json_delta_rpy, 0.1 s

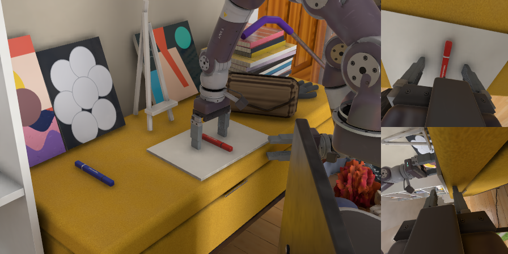R 347 14 5, 68 73 0, 1 0 -100, 40. L 492 108 20, 4 0 -100, -8 -100 0, 94. Camera -179 974 612, 58 -68 -46, -75 -66 2

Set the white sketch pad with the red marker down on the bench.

{"left": {"position": {"x": 0.3, "y": 0.0, "z": -0.4}}}
